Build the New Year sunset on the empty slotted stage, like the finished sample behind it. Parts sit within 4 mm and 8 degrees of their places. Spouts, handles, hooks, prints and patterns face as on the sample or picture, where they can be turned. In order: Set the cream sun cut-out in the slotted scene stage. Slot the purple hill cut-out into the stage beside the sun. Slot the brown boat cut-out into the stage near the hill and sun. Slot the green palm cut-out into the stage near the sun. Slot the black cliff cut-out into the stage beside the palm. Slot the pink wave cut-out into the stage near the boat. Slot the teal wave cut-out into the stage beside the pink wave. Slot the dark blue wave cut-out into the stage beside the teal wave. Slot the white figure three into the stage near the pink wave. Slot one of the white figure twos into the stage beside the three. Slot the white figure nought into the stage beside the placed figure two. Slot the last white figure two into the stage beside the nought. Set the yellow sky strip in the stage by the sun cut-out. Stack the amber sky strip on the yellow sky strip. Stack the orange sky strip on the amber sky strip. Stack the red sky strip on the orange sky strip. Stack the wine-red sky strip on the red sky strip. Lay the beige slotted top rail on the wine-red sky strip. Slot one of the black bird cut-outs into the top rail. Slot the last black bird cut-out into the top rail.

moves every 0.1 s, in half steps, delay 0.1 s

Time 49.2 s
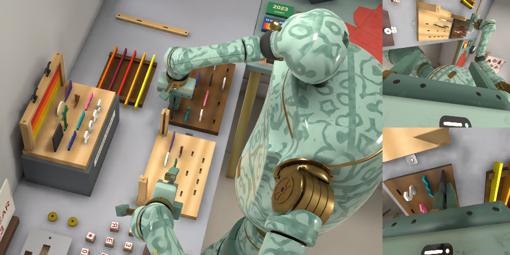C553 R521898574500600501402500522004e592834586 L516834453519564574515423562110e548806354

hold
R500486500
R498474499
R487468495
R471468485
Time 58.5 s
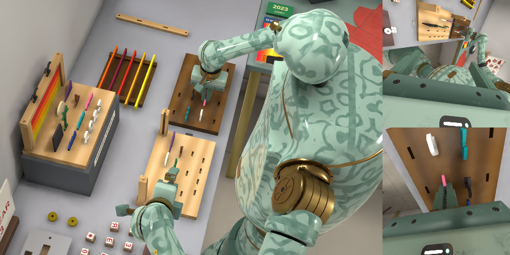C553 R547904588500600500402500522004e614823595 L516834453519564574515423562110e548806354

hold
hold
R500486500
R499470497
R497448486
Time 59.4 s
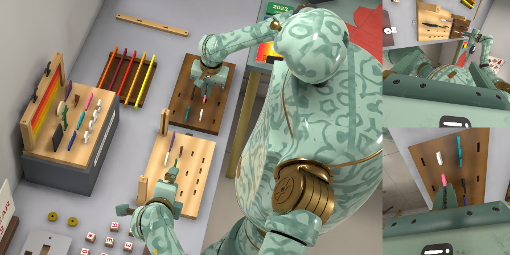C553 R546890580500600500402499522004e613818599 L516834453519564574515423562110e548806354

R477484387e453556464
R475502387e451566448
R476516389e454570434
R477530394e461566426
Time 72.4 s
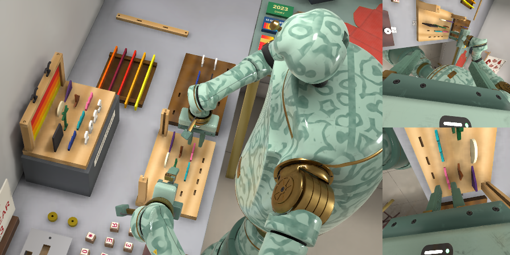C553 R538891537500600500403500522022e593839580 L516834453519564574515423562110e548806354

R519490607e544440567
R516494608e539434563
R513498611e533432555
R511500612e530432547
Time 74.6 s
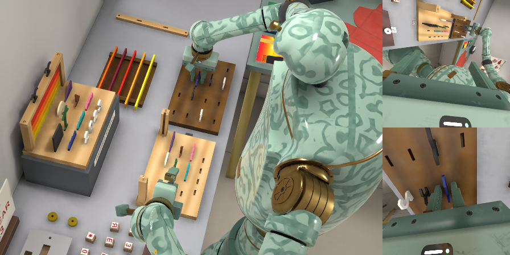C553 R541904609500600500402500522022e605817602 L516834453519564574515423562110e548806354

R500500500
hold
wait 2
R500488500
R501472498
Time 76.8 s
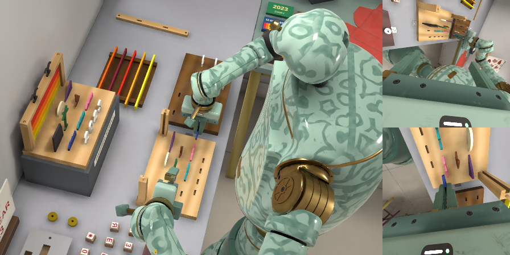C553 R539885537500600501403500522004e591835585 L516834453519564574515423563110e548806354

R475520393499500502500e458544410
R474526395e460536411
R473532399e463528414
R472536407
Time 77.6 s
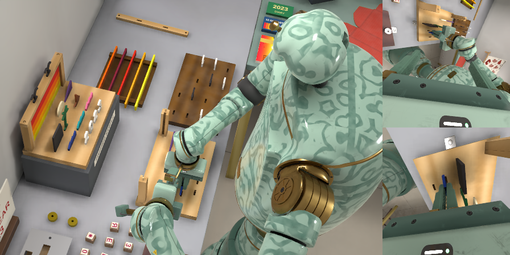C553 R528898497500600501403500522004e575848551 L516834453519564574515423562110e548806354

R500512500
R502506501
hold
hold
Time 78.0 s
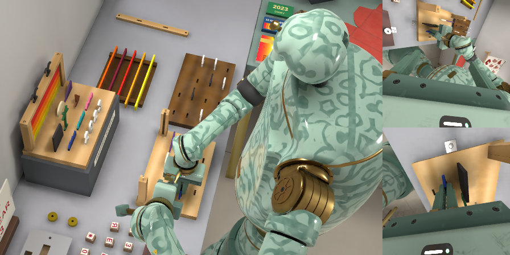C553 R528901497500600500403500522004e575848551 L516834453519564574515423562110e548806354

hold
R500500500
hold
R500502500
R501506503
R501508503
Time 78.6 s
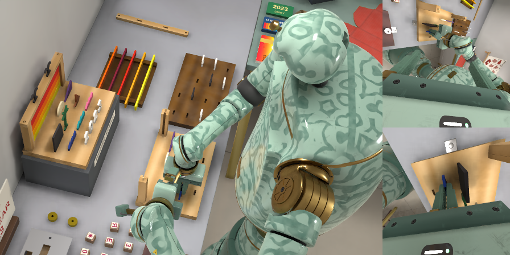C553 R528901497500600500403500522004e575848551 L516834453519564574515423562110e548806354

R500508500
R500508500
R500510500
R500510500
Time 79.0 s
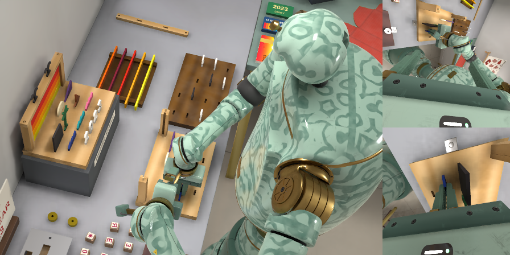C553 R528903497500600500403500522004e575848551 L516834453519564574515423562110e548806354

R500508500
R500506500
hold
R500502500
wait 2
R500502500500500500518
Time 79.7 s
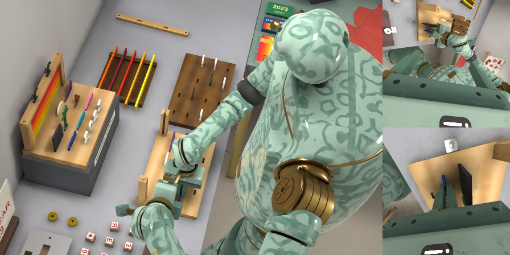C553 R528905497500600500403500522004e575848551 L516834453519564574515423562110e548806354

hold
hold
hold
R502496501
R502494501
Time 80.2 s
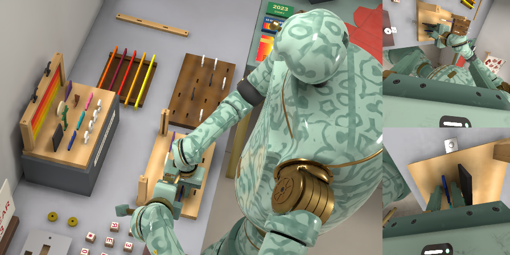C553 R528905497500600500403500522022e575848551 L516834453519564574515423562110e548806354

R500488500
R500482500
R503474503500502500500
R510470508500506500500
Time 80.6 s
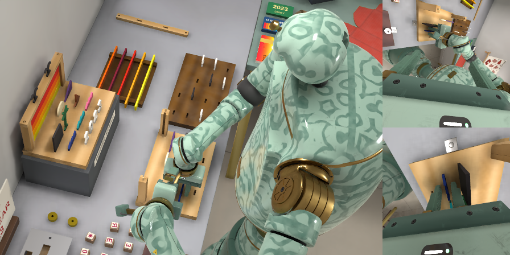C553 R528903497500600500402500522022e575848551 L516834453519564574515423562110e548806354

R523470525500518500500
R540476548500536500500
R550482567500550500500
R551486578501558498500
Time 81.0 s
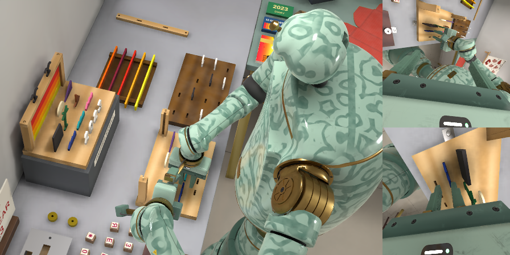C553 R533896503499600500407499536022e581848556 L516834453519564574515423562110e548806354

R547492583501560498500
R541494587501562498500
R536494589501562498500
R529496589500562500500e565474545
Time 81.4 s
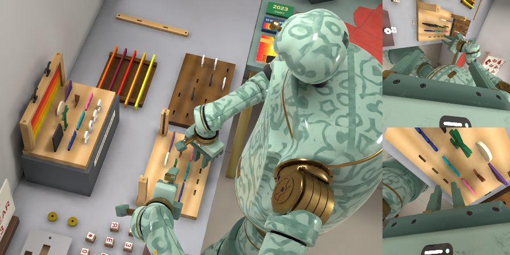C553 R543894520500600500432500573022e596846568 L516834453519564574515423562110e548806354

R526496588502562501500
R523496589503562499500
R520496592501564498500
R518496592500562500500
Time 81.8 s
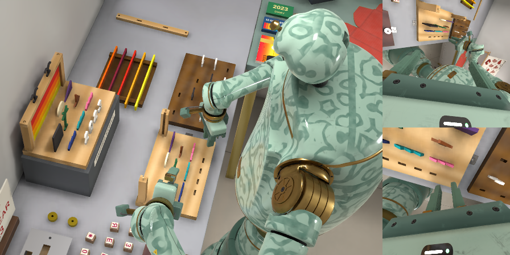C553 R548893540500600500473500596022e609839578 L516834453519564574515423562110e548806354

R514496590500562500500
R511496593502564501500e536468524
R509496593500564500500e532472518
R507496594500562500500e526476516
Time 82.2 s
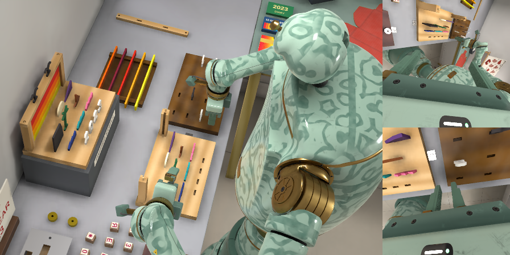C553 R551892560500600500521500598022e618831586 L516834453519564574515423562110e548806354

R503496592502562501500e517482511
R501496592503562499500e510486508
R498496593501562498500e504490508
R496498594500562500500
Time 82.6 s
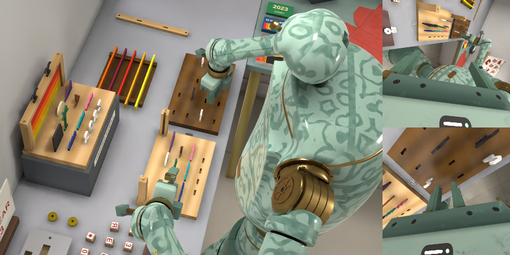C553 R551891580500600500564500577022e623827588 L516834453519564574515423562110e548806354

R494498593502562501500
R492498593502560501500
R490498592500560500500
R490500592500562500500e469504510
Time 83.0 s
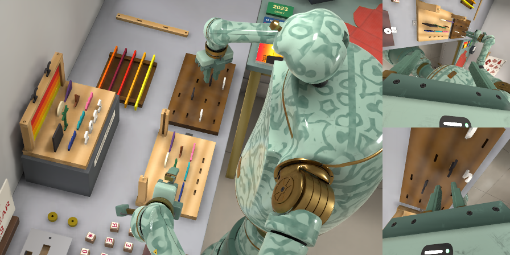C553 R550890601500600500592500540022e621825591 L516834453519564574515423562110e548806354

R486504591502560501500e463506508
R483508588503558499500e456504510
R486512574503548499500e457504508
R489518549502532501500
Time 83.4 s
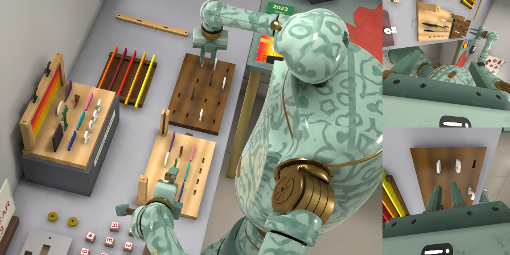C553 R546891621500600500600500494022e613826593 L516834453518564574515423562110e548806354

R493526525502516501500
R498534510
R499536502
R501534498500500500500
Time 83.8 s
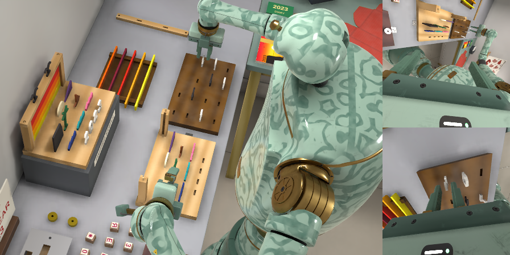C553 R545897629500600500598500478022e606828593 L516834453519564574515423562110e548806354

R501524498
hold
hold
hold
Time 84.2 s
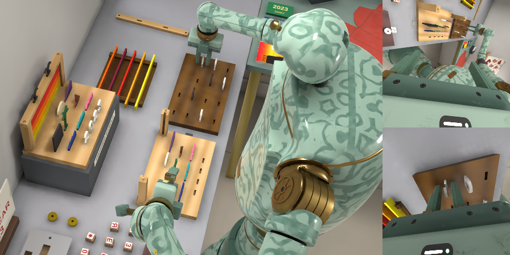C553 R545902628500600500598500478022e605830591 L516834453519564574515423562110e548806354

hold
R500500500500500500478
hold
hold
hold
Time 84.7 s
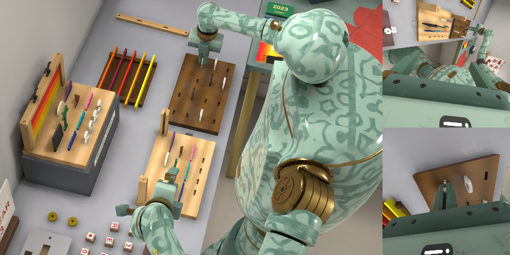C553 R545902628500600500598500478004e605830591 L516834453519564574515423562110e548806354

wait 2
R500486500
R501474498500498500500
R501466492500492500500
R500464481500482500500
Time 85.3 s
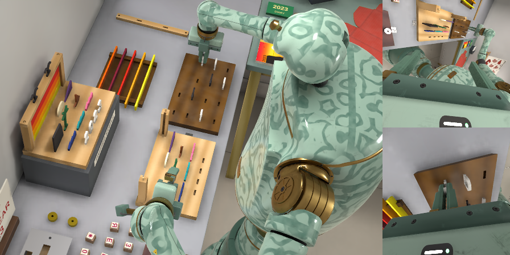C553 R545899628500600500598500479005e606829592 L516834453519564574515423562110e548806354

R500462460500462500500
R499460438500446500500
R499464425498436499500
R501472422498430499500e525492501
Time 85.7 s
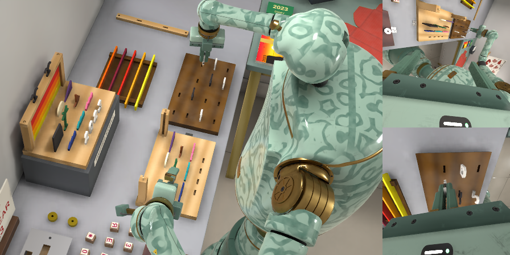C553 R545891620500600501600500505005e612826594 L516834453519564574515423562110e548806354

R499476419498428499500e520496499
R499480419498426499500e515494501
R499484419498426499500e508494501
R499488419498426499500e504496501
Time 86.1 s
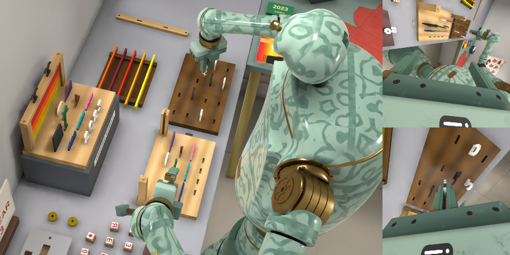C553 R545886602500600501583500556005e617824594 L516834453519564574515423562110e548806354

R499492419500428500500e497500501
R499494419500428500500e494504500
R499494419498426499500e488506498
R499496419498426499500e484510496
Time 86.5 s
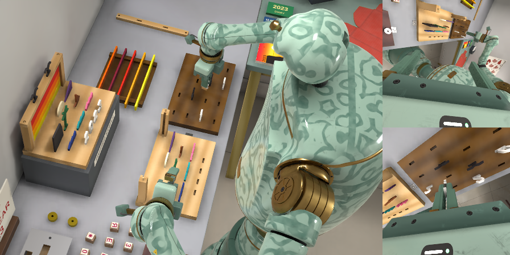C553 R545884585500600501541499591005e617824594 L516834453519564574515423562110e548806354

R499498419500428500500e481514493
R499502419500428500500e479520488
R498504418498428499500e474524484
R498508418498428499500e473528480
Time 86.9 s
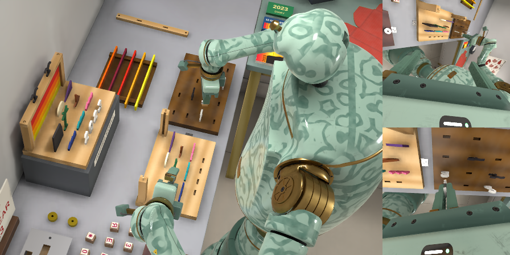C553 R545884567500600501487499599005e613827592 L516834453519564574515423563110e548806354

R499510419500428500500e473530475
R499512421500428500500e472530471
R499516421498428499500e472532466
R501522422498430499500
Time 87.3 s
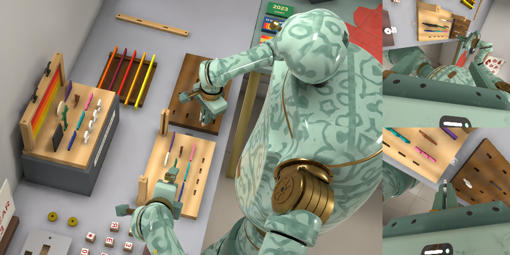C553 R545886549500600501436499577005e606833587 L516834453519564574515423563110e548806354

R500526423500432500500
R500530430500438500500
R499532449499454502500
R499532468499470502500
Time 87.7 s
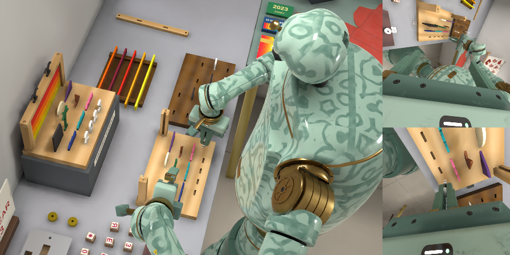C553 R545892533501600501407500536005e600840579 L516834453519564574515423562110e548806354

R502526484
R500518494498496499500
R500510500
R500504500
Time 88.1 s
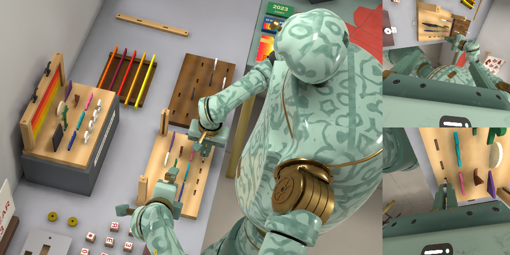C553 R545898528500600501402500522005e599842576 L516834453519564574515423562110e548806354

hold
hold
hold
R500504500502500501500
R502506501
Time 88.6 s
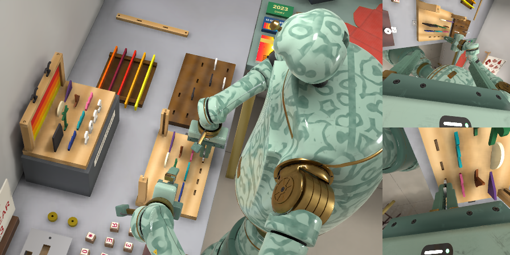C553 R545898528500600501402500522005e599842576 L516834453519564574515423562110e548806354

R502506501
R500508500
R500510500
R500510500
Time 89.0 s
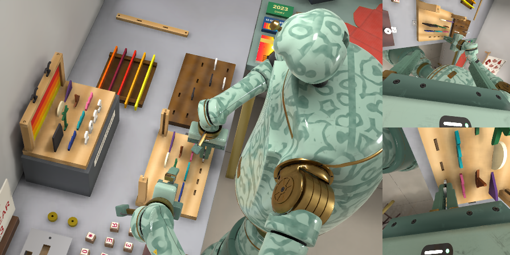C553 R545900528500600501402500522005e599842575 L516834453519564574515423562110e548806354

R500510500
R500508500
R500506500
hold
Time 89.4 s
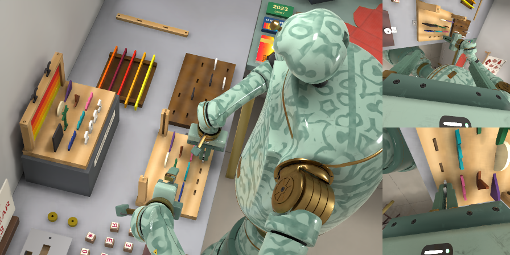C553 R545902528500600501402500522005e599842575 L516834453519564574515423562110e548806354

hold
R500502500500500500517
hold
hold
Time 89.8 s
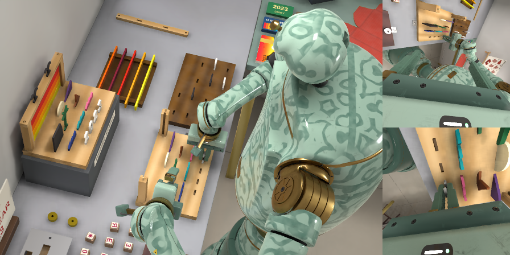C553 R545903528500600501402500522021e599842575 L516834453519564574515423562110e548806354

hold
R502498501
R502496501
R500492500
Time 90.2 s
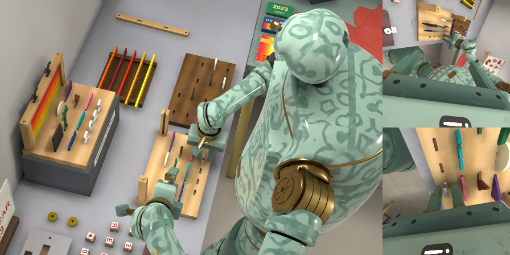C553 R545903528500600501402500522022e599842575 L516834453519564574515423562110e548806354

R500486500
R500478500
R499464502
R501454504e499498502
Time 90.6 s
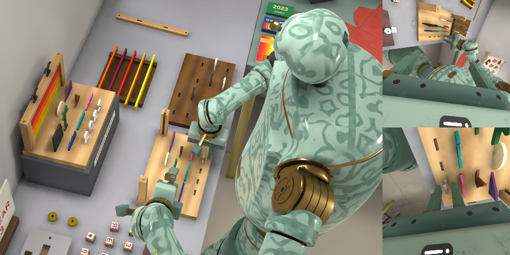C553 R545899528500600501402500522022e599842576 L516834453519564574515423562110e548806354

R501458522
R500468542
R498480571
R496490592
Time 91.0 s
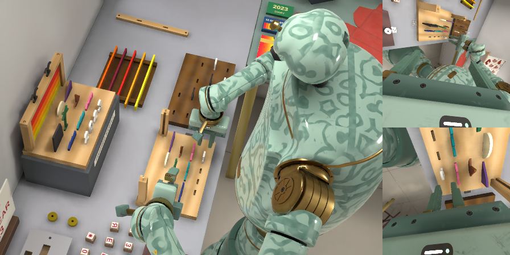C553 R545890535500600501402499522022e599839580 L516834453519564574515423562110e548806354

R497496603e524444562
R496498605e526444556
R497502597498500499500e523446549
R498508589e519454537
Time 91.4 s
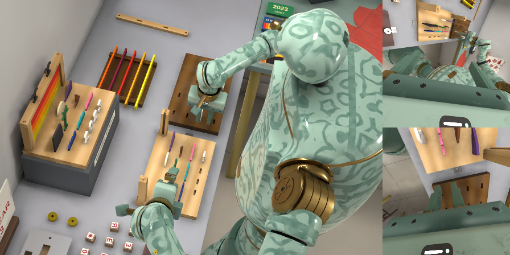C553 R544890557500600501402500522022e604827593 L516834453519564574515423562110e548806354

R499522561
R499534533
R499540515
R501540503
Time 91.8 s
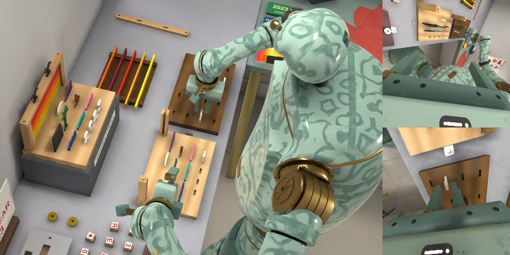C553 R543895569500600500402500522022e607822598 L516834453519564574515423562110e548806354

R501534498
R501526498
R501514498
hold
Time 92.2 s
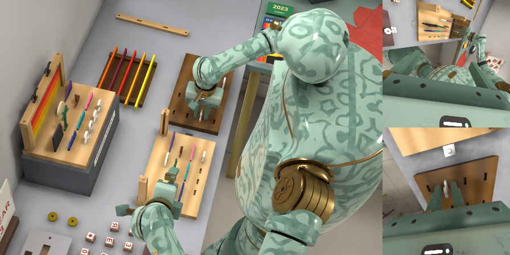C553 R543902569500600500402500522022e607825595 L516834453519564574515423562110e548806354

hold
R502500501500500500478
hold
hold
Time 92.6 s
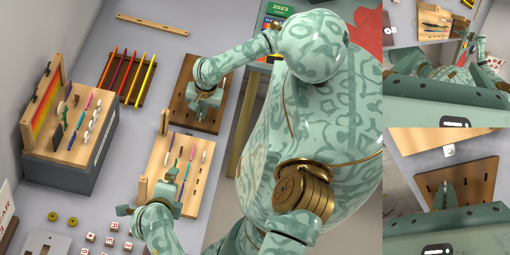C553 R543902569500600500402500522004e607826594 L516834453519564574515423562110e548806354

hold
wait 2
R500486500
R499474497
R491464488
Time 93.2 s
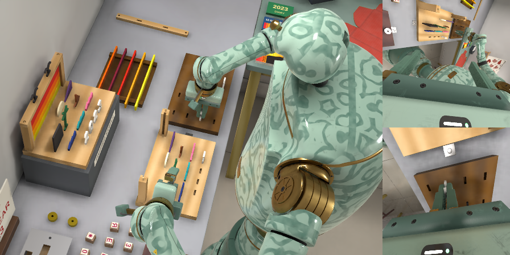C553 R543900569500600500402500522005e607825595 L516834453519564574515423562110e548806354

R485462471
R474464442
R465470415e457548461
R466478400e451558446
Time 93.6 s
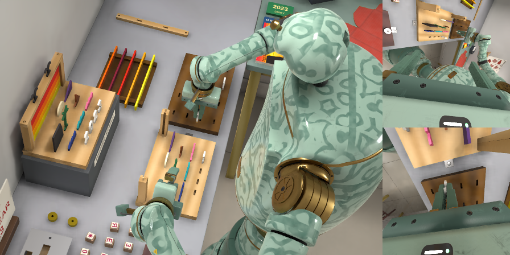C553 R539893559500600501402500522005e603826595 L516834453519564574515423563110e548806354

R475484393e452554440
R489490390e458550434
R503498391
R521506395
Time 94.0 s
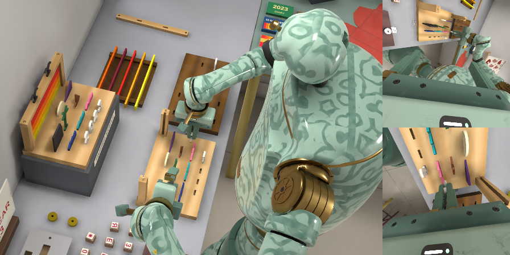C553 R535890536500600501402500522005e593838581 L516834453519564574515423563110e548806354

R535514409
R536526436
R527532465
R516528486
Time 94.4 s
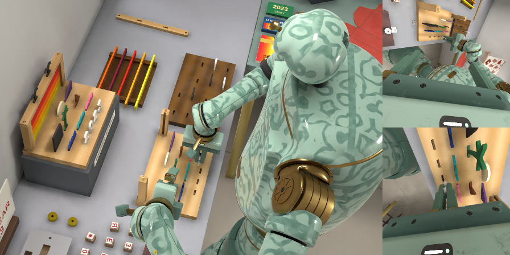C553 R542894519500600501402500522005e592845570 L516834453519564574515423562110e548806354

R505520498
R500512500
R500506500
hold
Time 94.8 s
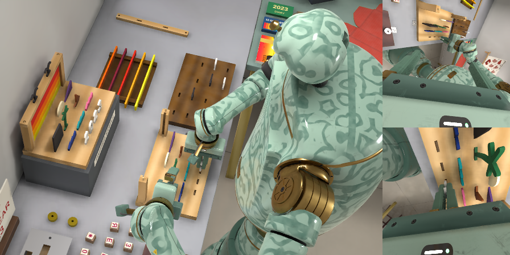C553 R543899518500600500402500522005e593845569 L516834453519564574515423562110e548806354

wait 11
R502500501
R502502501
R500506500
R500508500
R500508500
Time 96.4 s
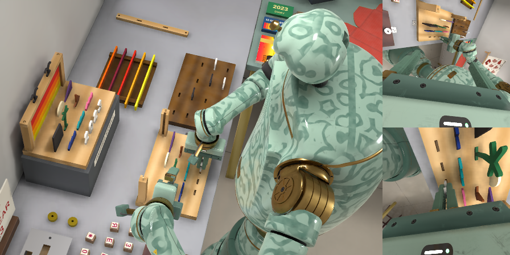C553 R543899518500600501402500522005e594845569 L516834453519564574515423562110e548806354

R500508500
R500510500
R500510500
R500508500
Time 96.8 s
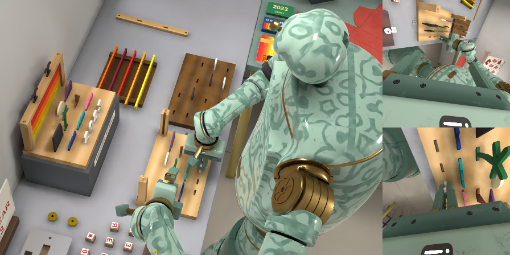C553 R543901518500600500402500522005e594845569 L516834453519564574515423562110e548806354

R500506500
hold
R500502500
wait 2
R500502500500500500517
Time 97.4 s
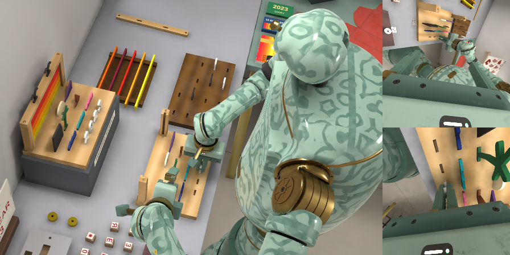C553 R543903518500600500402500522005e594845569 L516834453519564574515423562110e548806354

hold
hold
hold
R502496501
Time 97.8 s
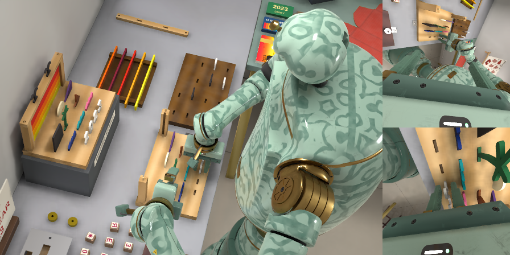C553 R543903518500600500402500522022e594845569 L516834453519564574515423562110e548806354

R502494501
R500488500
R500480500
R500472500
